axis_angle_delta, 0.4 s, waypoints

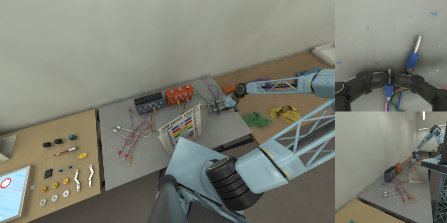R 616 -16 9, -7 12 -99, -48 87 14, 10, tips 0 -18 158, 30 124 157, 0 16 160, -30 125 157. Camera -1 229 867, 42 19 -89, 40 -92 0

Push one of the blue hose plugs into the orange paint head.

position: 0.0 0.0 0.0; rotation: -0.24 -0.79 -0.57 0.3; gripper: 0.0; thumb: 0.0 0.6 0.0; index: 0.0 0.0 0.0; middle: 0.0 -0.8 0.0; ring: 0.0 0.0 0.0
